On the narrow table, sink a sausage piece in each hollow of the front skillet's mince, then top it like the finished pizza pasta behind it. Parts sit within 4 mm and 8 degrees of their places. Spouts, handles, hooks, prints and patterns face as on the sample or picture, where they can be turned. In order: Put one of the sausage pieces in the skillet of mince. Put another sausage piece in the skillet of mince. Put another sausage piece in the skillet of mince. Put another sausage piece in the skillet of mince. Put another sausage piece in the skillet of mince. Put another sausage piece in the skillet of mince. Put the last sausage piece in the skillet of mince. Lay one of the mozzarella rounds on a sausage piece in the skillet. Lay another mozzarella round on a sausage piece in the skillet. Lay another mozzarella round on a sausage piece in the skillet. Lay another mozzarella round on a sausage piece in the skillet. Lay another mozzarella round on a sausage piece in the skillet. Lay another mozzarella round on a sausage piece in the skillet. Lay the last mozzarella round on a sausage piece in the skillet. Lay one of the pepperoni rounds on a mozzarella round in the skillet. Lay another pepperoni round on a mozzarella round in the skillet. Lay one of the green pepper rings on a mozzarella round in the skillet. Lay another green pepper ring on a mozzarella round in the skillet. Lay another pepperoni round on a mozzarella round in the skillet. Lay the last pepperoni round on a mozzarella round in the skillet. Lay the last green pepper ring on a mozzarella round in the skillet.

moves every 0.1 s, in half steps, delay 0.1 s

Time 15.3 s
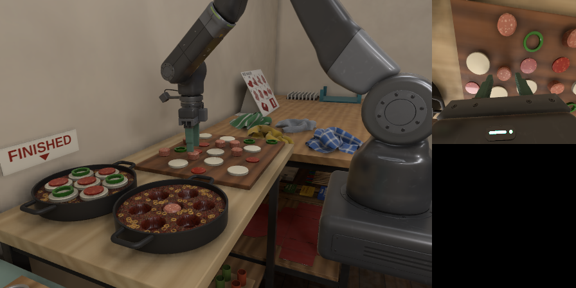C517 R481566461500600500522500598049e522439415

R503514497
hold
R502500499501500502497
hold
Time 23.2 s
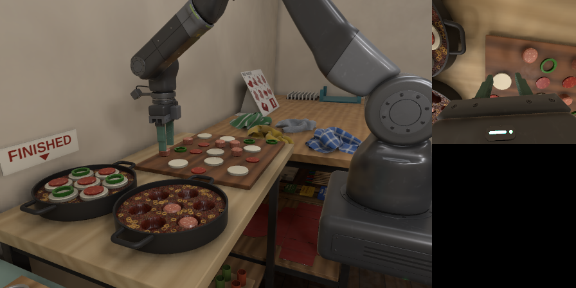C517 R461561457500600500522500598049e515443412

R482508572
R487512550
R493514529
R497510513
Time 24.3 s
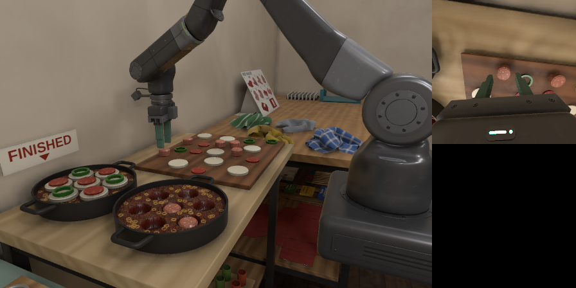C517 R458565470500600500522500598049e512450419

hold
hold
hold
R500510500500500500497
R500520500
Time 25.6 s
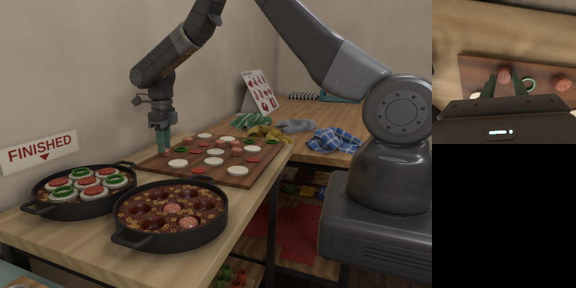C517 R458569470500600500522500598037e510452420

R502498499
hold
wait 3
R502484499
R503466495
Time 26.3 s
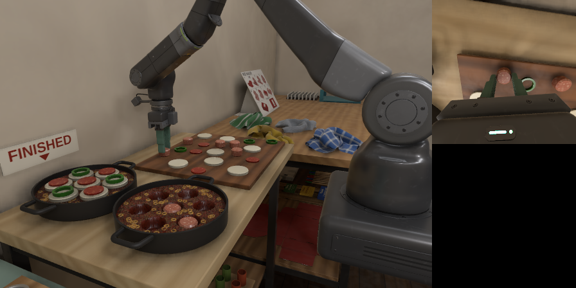C517 R458568470500600500522500598035e510452420

R509452480
R517450458
R526462431
R536478411
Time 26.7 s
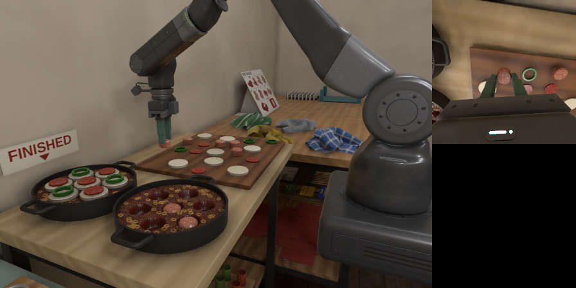C517 R461558461500600500522500597035e516443413

R539490403
R539496403
R539498403
R539498403
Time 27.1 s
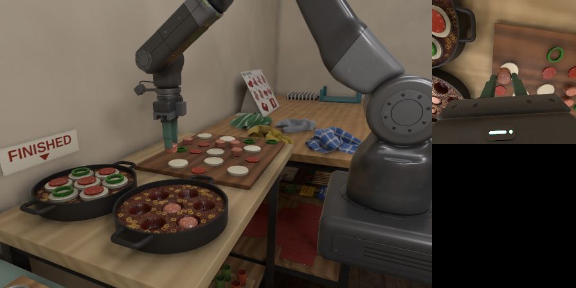C517 R469557439500600500522500597035e523433401

R539498403
R538498404
R538498404
R539500403
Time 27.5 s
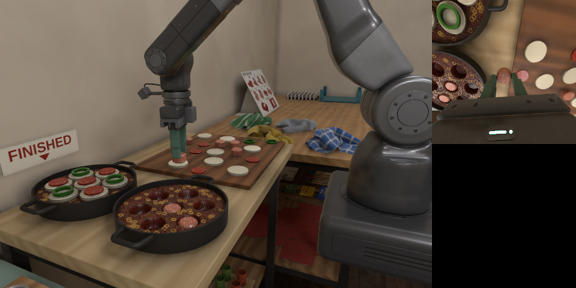C517 R477557418500600500522500598035e529427389

R540500404
R540498404
R539498403
R539500406
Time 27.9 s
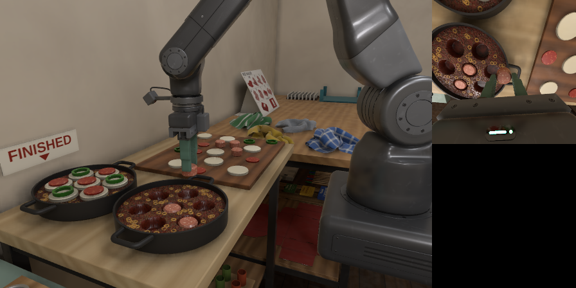C517 R486557396500600500522500597035e535422378

R535506417
R530512429
R519520451
R511522473
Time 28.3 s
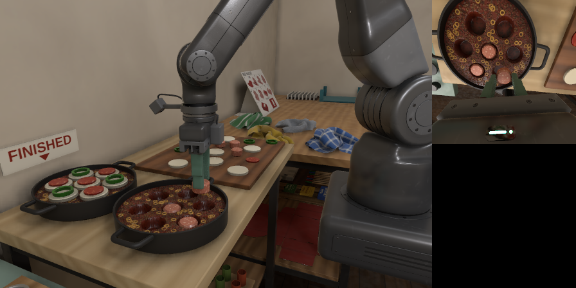C517 R492560381500600500522500598035e538422371

R507514489
hold
hold
hold
hold
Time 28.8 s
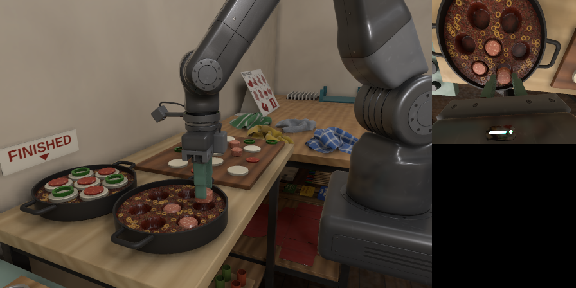C517 R493562379500600500522500598035e536422370

hold
R501500502
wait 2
R501498502
hold
R501502502
R501516502
R501530502
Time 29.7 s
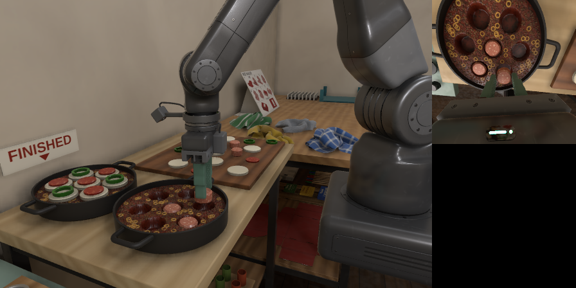C517 R493564380500600500522500598035e535423370

R500530500
R502522499501500502508
R503512500
hold
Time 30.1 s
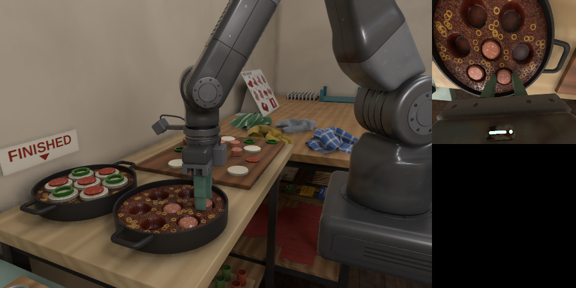C517 R493569379500600500522500597035e530426369

hold
hold
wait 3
R503482500
R502468506500500500507
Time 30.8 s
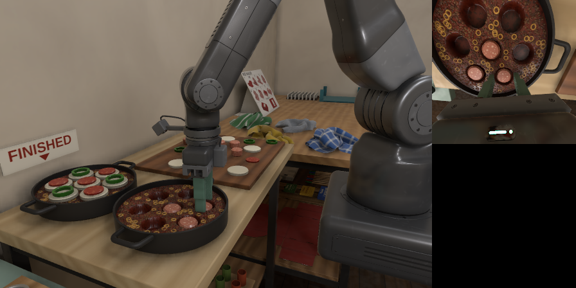C517 R493568379500600500522500598043e531425369

R510464531
R517470561
R523480585
R526492598
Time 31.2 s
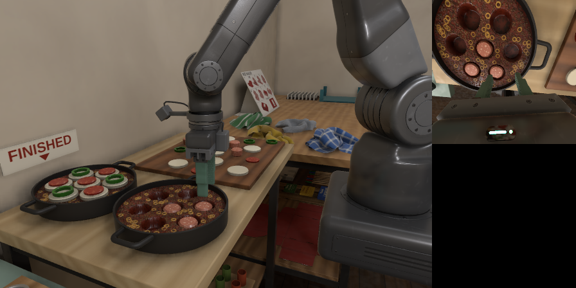C517 R495561389500600500522500598050e538421376

R527498605
R528500606500500500500
R528500604
R527500605
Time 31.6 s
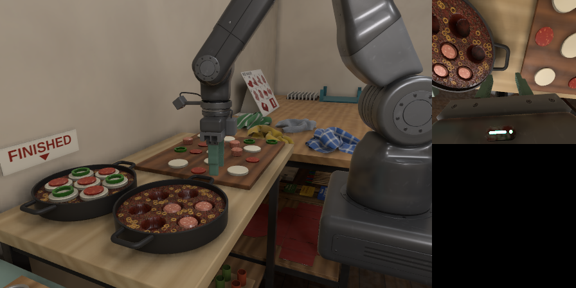C517 R501561412500600499522501598050e539421388

R527500605
R528500606
R527500605
R528500604
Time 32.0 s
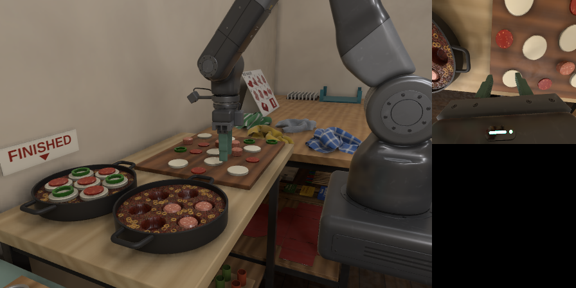C517 R507561435500600499522501598050e540423401

R527500605
R526502603
R525506593
R521508579
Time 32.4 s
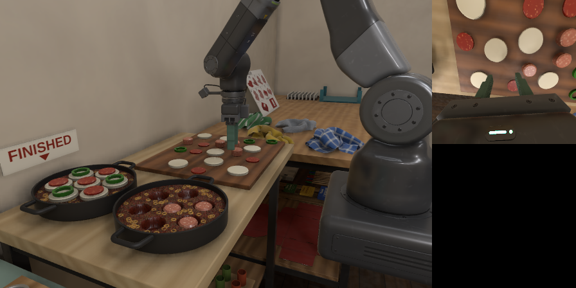C517 R513561458500600499522501598050e541427414

R515512555
R510516531
R506512513
hold
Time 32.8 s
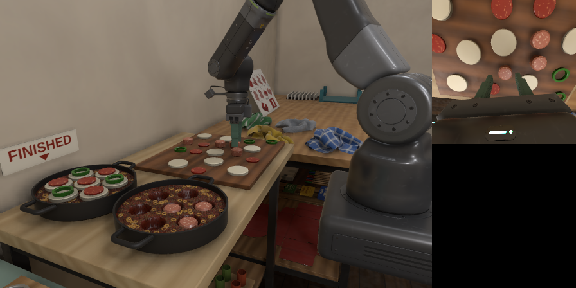C517 R515564469500600499522501598050e540431421

hold
hold
hold
hold
R499498496
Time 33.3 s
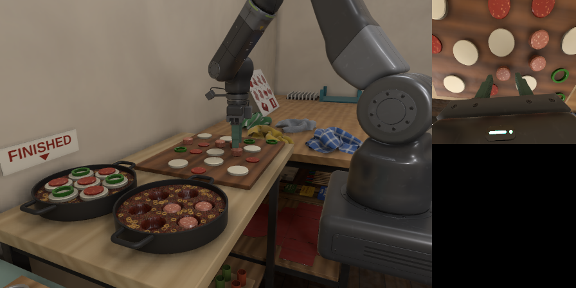C517 R515565469500600500522500598050e540431421

hold
hold
hold
R505508496500500500497
R505518496
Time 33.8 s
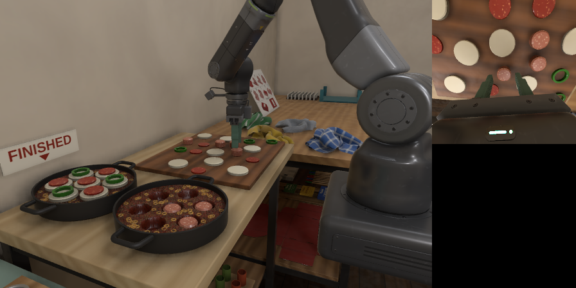C517 R515565468500600500522500598050e539431421

R503518497
R503514497500500500497
hold
R502500499500500500497
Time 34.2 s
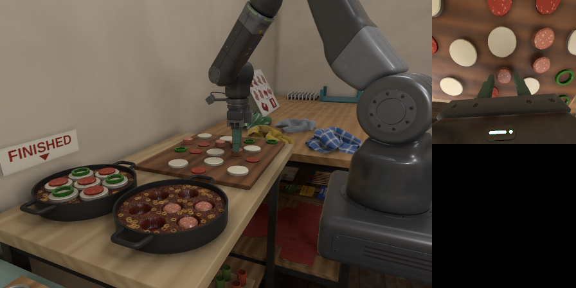C517 R516569468500600500522500598044e538433423

hold
R502498499500500500497
hold
R500498497500500500497
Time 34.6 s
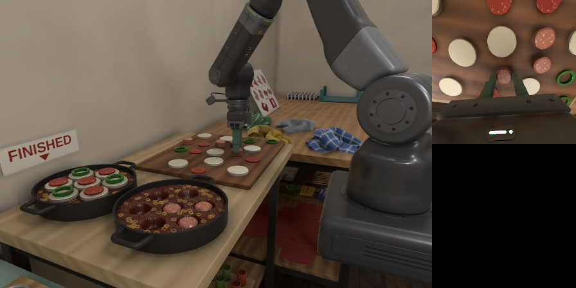C517 R516569468500600500522500598038e538433423

hold
hold
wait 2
R502482499
R501466494
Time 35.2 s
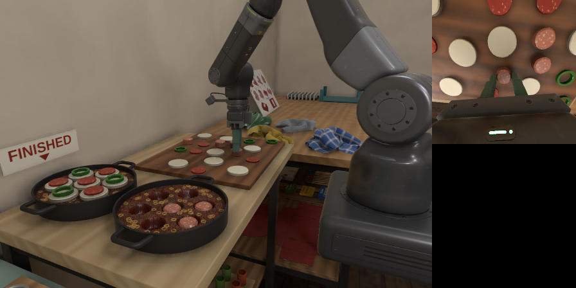C517 R516568468500600499522501598035e539432422

R494452477
R483450454
R470462426
R462480407
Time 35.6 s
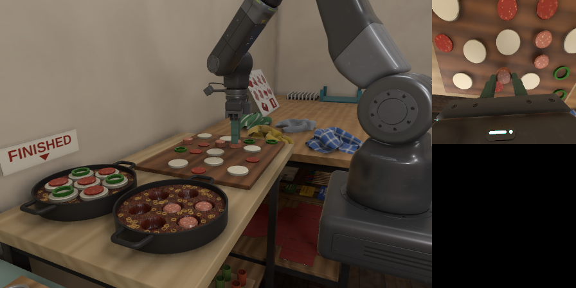C517 R513559461500600500522500598035e542426412

R458492399
R458496399
R458498399
R457498398
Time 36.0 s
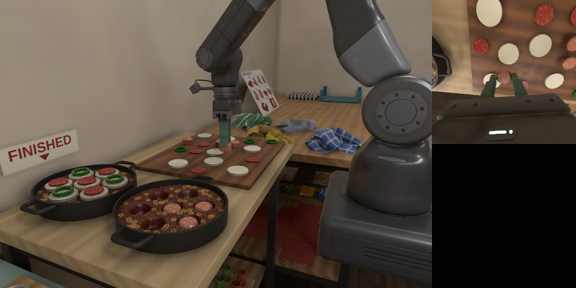C517 R503557440500600500522500598035e540423399

R457500398
R458500399
R458500399
R458498399
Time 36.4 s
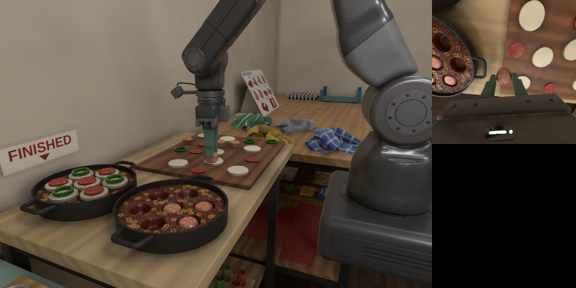C517 R494557417500600500522500598035e538422387

R458498399
R458500399
R456500399
R456500399
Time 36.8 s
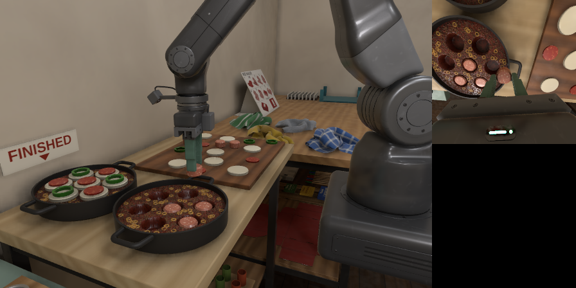C517 R484557395500600500522500598035e535423376

R458500399
R458502402
R461506412
R469512425
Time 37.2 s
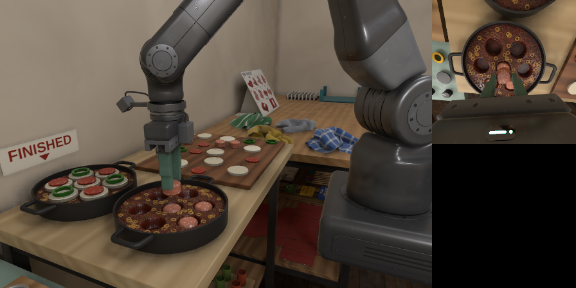C517 R475557373500600500522500598035e530426366

R478518448
R487522472
R497514490
hold
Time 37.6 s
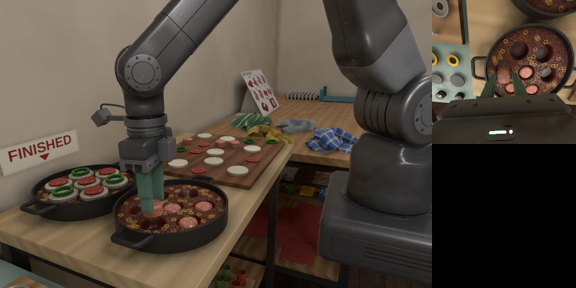C517 R470561363501600500522500598035e526429361

hold
R501498502
hold
hold
R503498503
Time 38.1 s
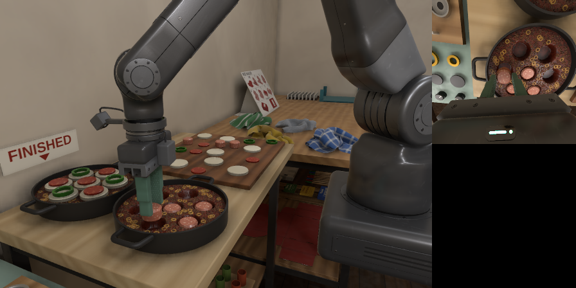C517 R470562363500600500522500598035e526429361

hold
R503498503
hold
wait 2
R501518502
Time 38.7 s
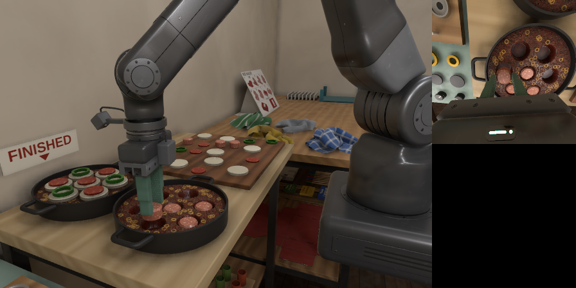C517 R470562363500600500522500598035e526429362

R501534502
R503534500
R503524500501500502507
R504512502
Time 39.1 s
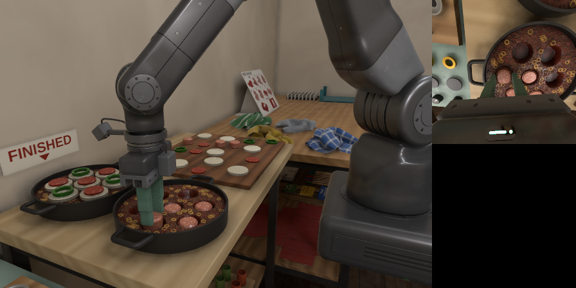C517 R470568363500600500522500598035e521432360

hold
hold
hold
hold
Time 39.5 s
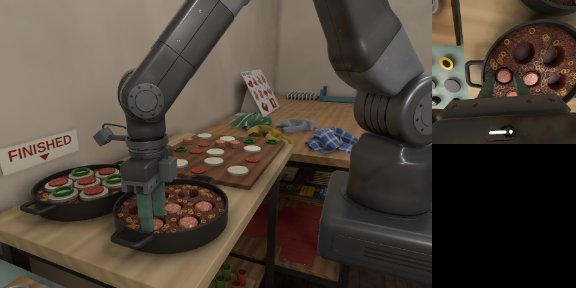C517 R470569363500600500522500598042e521433360

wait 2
R501484502
R502468506500500500507
R510464528
R517470556
R522480580
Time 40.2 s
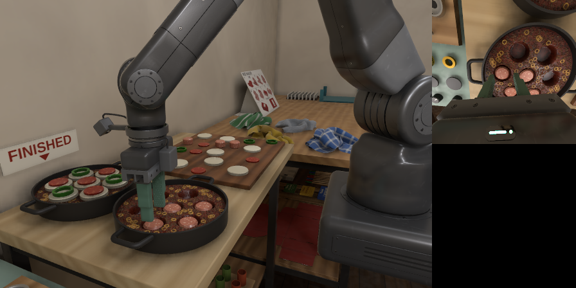C517 R472563368500600500522500598042e526428365

R524490595
R525496599
R525498599
R527500599
